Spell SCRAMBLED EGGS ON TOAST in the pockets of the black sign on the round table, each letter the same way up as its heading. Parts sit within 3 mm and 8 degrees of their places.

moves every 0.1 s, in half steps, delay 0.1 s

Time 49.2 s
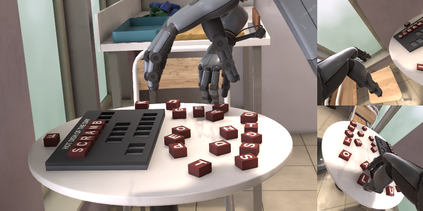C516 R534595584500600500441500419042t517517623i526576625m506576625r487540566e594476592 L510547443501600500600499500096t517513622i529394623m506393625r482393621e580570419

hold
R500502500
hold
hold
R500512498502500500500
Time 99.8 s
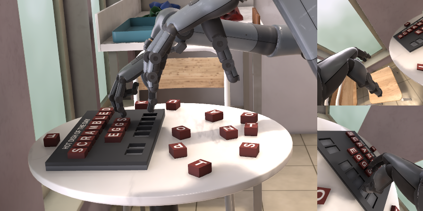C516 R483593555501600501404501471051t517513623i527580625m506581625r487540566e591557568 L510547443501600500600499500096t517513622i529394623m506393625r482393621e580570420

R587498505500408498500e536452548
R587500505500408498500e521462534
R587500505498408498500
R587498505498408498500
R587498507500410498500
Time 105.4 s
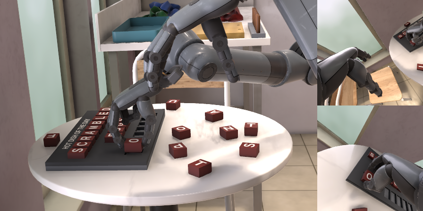C516 R481596508500600501401499510031t517522623i526569624m506569624r487542557e582567548 L510547443501600500600499500096t517513622i529394623m506393625r482393621e581570420

R498516498t500499500i500501500m500501500r500499500
R498514500t500499500i500501500m500501500r500499501
R500508500t500499500i500502500m500502500
R500504500t500498500i500503500m500502500
Rt500496500i500504500m500504500
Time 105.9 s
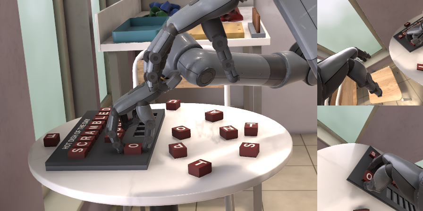C516 R480598508500600500401500510035t516520624i526571625m506571625r487542557e582567547 L510547443501600500600499500096t517513622i529394623m506393625r482393621e581570420

hold
Rt501495500
hold
R502494500t501491500i501506500m500506500r500499504
R502484500t500492500i501507500m500507500r500499505
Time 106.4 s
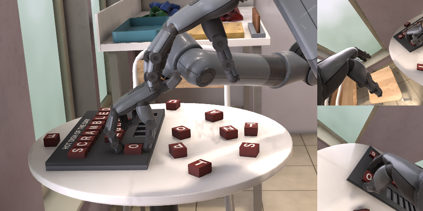C516 R480598508500600500401500510042t517516623i526575625m506575625r487542558e582567547 L510547443501600500600499500096t517513622i529394623m506393625r482393621e581570420

R505474503500502500500t500497500i500505500r500499506
R514470507500508500500t500502500m500502500r500499505
R537480521500522500500
R564492534500538500500r500500502
R587498545500554500500e575512489
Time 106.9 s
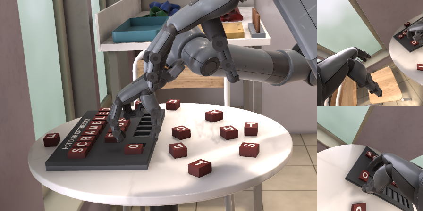C516 R484593510500600500402500518053t517512623i527581625m506581625r487540565e585567547 L510548443501600500600499500096t517513622i529394623m506393625r482393621e581570420

R601500553500564500500e585510485
R607502555500566500500e587506478
R609502555502566498500e587500474
R609502555502566498500e584494470
R605502556502566498500e579492469
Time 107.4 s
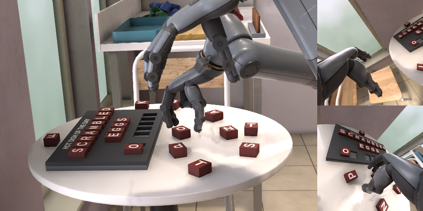C516 R511593524500600500427500569052t517512623i527581625m506581625r487540566e608569542 L510547443501600500600499500096t517513622i529394623m506393625r482393621e580570420

R592506548502558498500
R573514538502546498500
R546518523502528500500
R520516510502514500500
R507512503
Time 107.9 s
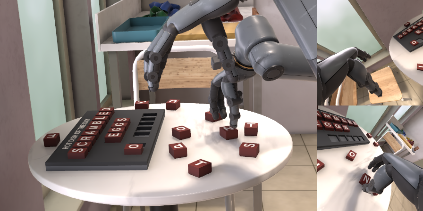C516 R533595535500600500466500594052t517512623i527581625m506581625r487540566e626566535 L510547443501600500600499500096t517513622i529394623m506393625r482393621e581570420

R500508502
hold
R500500500
hold
hold
R500512498t500505500i500496500m500495500
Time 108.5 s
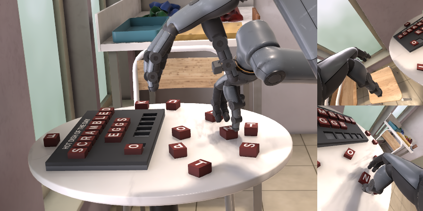C516 R534597536501600501468500595052t517512623i527581625m506581625r487540566e626566535 L510547443501600500600499500096t517513622i529394623m506393625r482393621e581570420

R499522496500498500500i500495500
R499520496t500505500i500495500m500495500
R498512498t500504500i500495500m500495500
Rt500504500i500495500m500495500
Ri500495500m500495500
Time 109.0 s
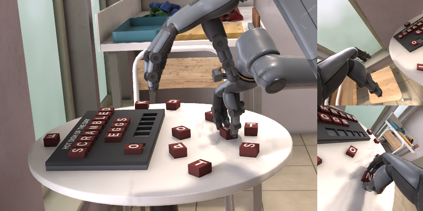C516 R533601535501600501467500594039t517519623i526574625m506574625r487540566e627566535 L510547443501600500600499500096t517513622i529394623m506393625r482393621e581570420

Rt499503500i500495500m500495500
R500498500t499504500i500495500m500495500
R495488497500496500500t500499500i500498500m500499500
R484478493500490500500t501505499m500498499
R458468486500474500500t501510498i500497499m500496498r500500497e462508522
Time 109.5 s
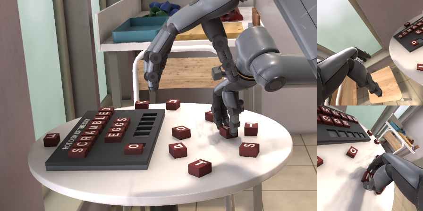C516 R532599535501600501465500594034t517519624i526569625m506570625r487540566e626566535 L510547443501600500600499500096t517513622i529394623m506393625r482393621e581570420

R432466477500458500500t501514498i500495499m500494498e441512533
R412476469500444500500t501513498i500494499r500500497e430512537
R401490463500438500500t501513498i499493499m500493498r500500497e426506538
R394498463498436500500r500500497e424500538
R394500463498434500500i499493498r500500497
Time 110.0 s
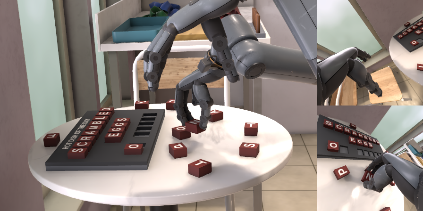C516 R511593527501600501427500568031t517522624i526569625m506569625r487540562e611569543 L510547443500600500600500500096t517513622i529394623m506393625r482393621e581570420

R397500464498434502500
R397500466498436502500r500501497
R414504471498446502500
R434504477498458502500
R462504485498476502500t501514497r500501499
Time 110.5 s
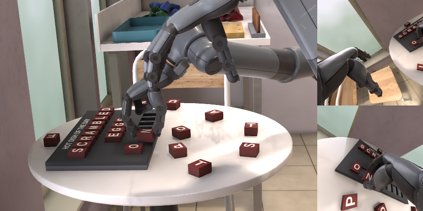C516 R484594518501600501401500515031t517521624i526569625m506569625r487541558e587566552 L510548443501600500600499500096t517513622i529394623m506393625r482393621e581570420

R482506493498488502500
R496506499
R500504500500500500500
hold
hold
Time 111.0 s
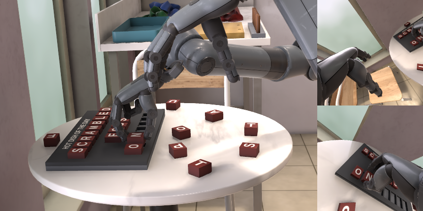C516 R481595517500600501401500510031t517522624i526569625m506569625r487542557e585565552 L510547443501600500600499500096t517513622i529394623m506393625r482393621e581570420

hold
R500510500t501507499i500497499m500497499
R500518500498498498500t499500500i500499500m500499500
R500516498t500499500i500501500m500501500
R500510500t500499500i500502500m500502500
Rt500499500i500503500m500502500
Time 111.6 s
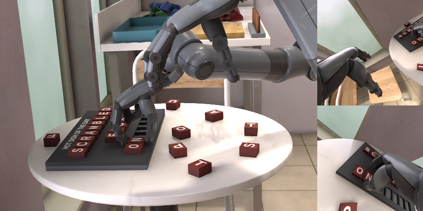C516 R481598517501600500400501509033t517520624i526570625m506570625r487542557e586565552 L510547443501600500600499500096t517513622i529394623m506393625r482393621e581570420

Rt500498500i500503500m500503500
Rt500495500i500505500m500505500r500499504
Rr500498506
R500502500t500496500i500501500m500502500r500498506
R500494500t500495500i500502500m500504500r500499505
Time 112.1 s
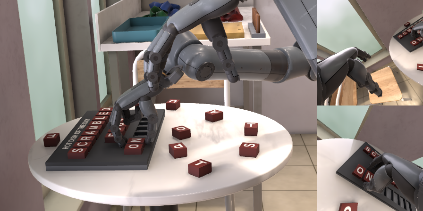C516 R481598517501600499400501509041t517517624i526575625m506575625r487541560e586565552 L510547443501600500600499500096t517513622i529394623m506393625r482393621e581570420

R502484500t500495500m500504500
R507474494500506500500t500499500r500500502
R517472484500512500500t500502500m500501500r500500502
R537480464500524500500t500503500m500499500e511512475
R556492446502536500500m500499500
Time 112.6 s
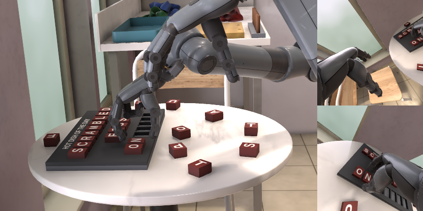C516 R483594515501600499401501514048t517514624i526577625m506579625r487540566e586566551 L510547443501600500600499500096t517513622i529394623m506393625r482393621e581570420

R570498434502544500500
R577500427500548500500
R579500427500550500500e517516435
R575498427502550500500e502510449
R565506438502544500500e502506451
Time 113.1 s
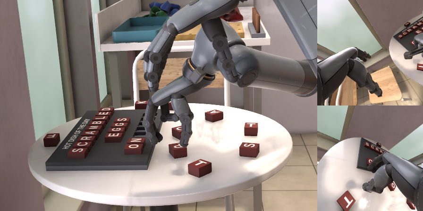C516 R502593498500600500415500552046t517515624i526577625m506578625r487540567e592571536 L510547443501600500600499500096t517513622i529394623m506393625r482393621e581570420

R553514450502534498500e510504451
R534516468500522498500e511504465
R515514485
R503512495
R500508500500500498500
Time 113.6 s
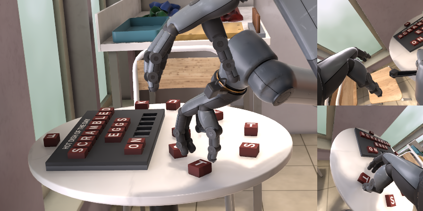C516 R514595486500600501432500573046t517515624i526577625m506578625r487540567e594572526 L510547442501600500600499500096t517513622i529394623m506393625r482393621e580570420

hold
hold
R498514500t500502500i500498500m500498500
R498528500502500500500t500505500i500495500m500495500
R498524500m500495500
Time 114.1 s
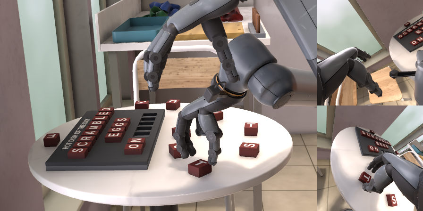C516 R513598486501600500432500573045t517516624i526577625m506577625r487540567e594572526 L510547443501600500600499500096t517513622i529394623m506393625r482393621e580570420

R500514500t500504500i500495500m500495500
R500506500t500504500i500495500m500495500
Rt500504500i500495500m500495500
Rt500504500i500495500m500495500
R500496500t500504500i500495500m500495500
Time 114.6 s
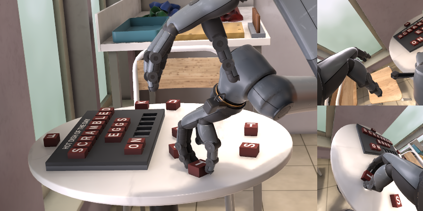C516 R513601487501600501432500573030t517522624i526569625m506569625r487540567e595572526 L510547443501600500600499500096t517513622i529394623m506393625r482393621e580570420

R499486504500494500500t500499500i500495500m500495500
R494472511500484500500t500504499i500499499m500499499
R483458528500464500500t501510498i500498499m500498498r500501498
R472452544498442500500t501516497i500496499m500496498r500500497e493488583
R465464556498424500500r500500497e498476611
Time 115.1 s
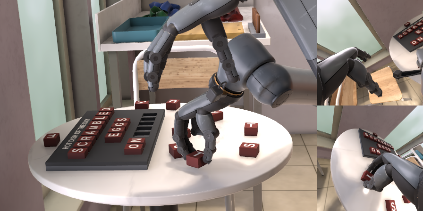C516 R511596489501600501422500563026t517524624i525566624m506566624r487540566e594572531 L510547442501600500600499500096t517513622i529394623m506393625r482393621e580570420

R460480563500412500500i499492498m500493498r500500497e505462624
R459492568500408500500r500500497e505448625
R459498568500406500500r500500497e499434623
R459500568498408500500e487420615
R459498568498408498500r500500497e470408604
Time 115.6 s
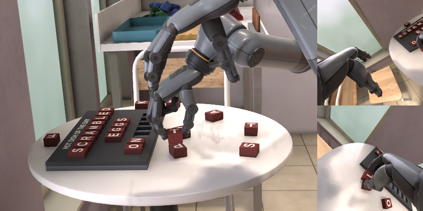C516 R500591508501600502402501478024t516525624i525566625m506566625r487540561e593556570 L510547443501600500600499500096t517513622i529394623m506393625r482393621e581570420

R459498568498410498500e455404587
R457498568498412500500e444410565
R457500570498412500500r500501498e434430536
R457500568498412500500e424454508
R463506557498424500500e428480488
